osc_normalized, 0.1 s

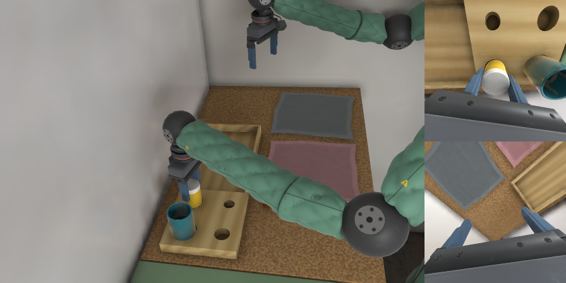R 830 115 244, 0 0 -100, 0 100 0, 110. L 742 604 76, 0 0 -100, -22 97 0, 50. Base. Camera 81 1180 875, 56 -58 -59, -76 -64 -10

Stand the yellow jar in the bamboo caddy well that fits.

[0.000, 0.000, 0.000, 0.000, 0.000, 0.000, -1.00, -0.002, 0.002, -0.015, 0.000, 0.000, 0.000, 0.20, 0.000, 0.000, 0.000]
